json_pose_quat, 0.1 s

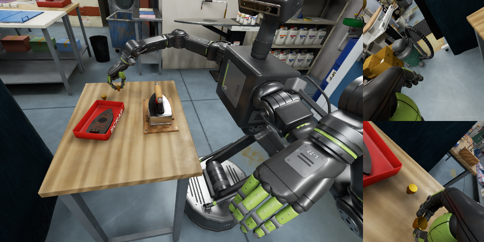R 596 -306 897, 0 0 -100, 100 8 0, 19, tips 15 30 124, 24 64 125, 6 64 125, -10 42 56, -22 41 51. L 270 479 1099, 1 0 -100, -97 -26 -1, 96, tips 15 12 123, 21 -106 124, 4 -106 125, -13 -107 122, -28 -104 102. Base. Camera 462 596 1406, -20 -73 -65, -98 20 6
{"right": {"position": [0.596, -0.306, 0.897], "rotation": [0.001, 0.678, 0.735, 0.000], "gripper": 0.019, "thumb": [0.015, 0.030, 0.124], "index": [0.024, 0.064, 0.125], "middle": [0.006, 0.064, 0.125], "ring": [-0.010, 0.042, 0.056], "little": [-0.022, 0.041, 0.051]}, "left": {"position": [0.270, 0.479, 1.099], "rotation": [0.003, -0.793, 0.609, -0.003], "gripper": 0.096, "thumb": [0.015, 0.012, 0.123], "index": [0.021, -0.106, 0.124], "middle": [0.004, -0.106, 0.125], "ring": [-0.013, -0.107, 0.122], "little": [-0.028, -0.104, 0.102]}, "base": [0.000, 0.000, 0.000]}

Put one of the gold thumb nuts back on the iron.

{"right": {"rotation": [0.001, 0.679, 0.734, -0.001], "gripper": 0.004, "thumb": [0.015, 0.043, 0.120], "index": [0.023, 0.059, 0.123], "middle": [0.006, 0.056, 0.122], "ring": [-0.010, 0.043, 0.056]}, "left": {"rotation": [0.002, -0.793, 0.609, -0.004]}}
